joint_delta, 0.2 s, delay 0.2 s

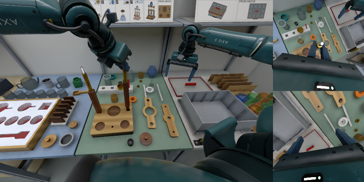R joints 116 72 -112 96 -82 92 -112, 440 -419 961, 0 0 -100, 70 71 0, 110. L joints 119 10 -98 96 -81 55 34, 447 -128 1077, 33 -48 -81, -82 -57 0, 15. Torso joints 337. Base. Head -23 42. Camera 106 -33 1271, 68 -29 -67, -39 -92 0

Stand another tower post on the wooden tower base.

L494500492508488490509485 B500500500
